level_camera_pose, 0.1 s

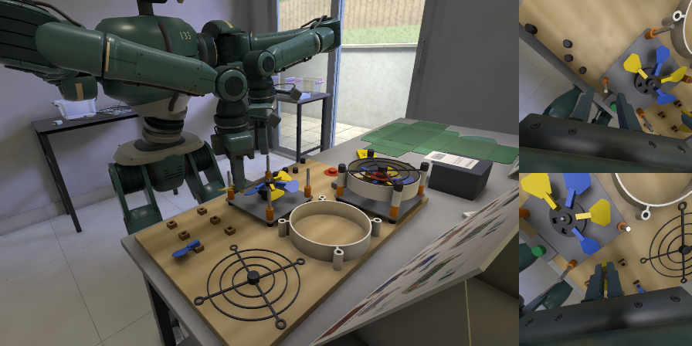R -57 279 559, 2 100 2, 34 1 -94, 7. L 9 260 730, 6 100 -2, -26 0 -96, 37. Base. Camera 394, -2 42 91, 100 4 0
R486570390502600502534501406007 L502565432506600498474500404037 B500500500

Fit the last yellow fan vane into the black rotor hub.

R491566399501600501504501400000 L517566437504600498456500410037
